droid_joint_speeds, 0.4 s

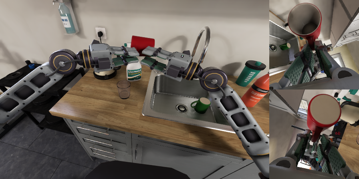R joints 32 35 -26 125 -95 35 68, 536 8 485, 38 92 11, 6 9 -99, 30. L joints 39 59 -28 129 -82 32 69, 527 68 490, 44 -90 -6, -4 -9 100, 14. Torso joints 332. Camera 110 11 685, 75 9 -66, 12 -99 0

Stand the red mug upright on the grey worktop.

[-0.06, 0.08, 0.06, 0.04, 0.06, 0.02, -0.03, 0.68, -0.01, 0.01, 0.01, 0.00, 0.01, 0.01, -0.03, 1.00, 0.000]
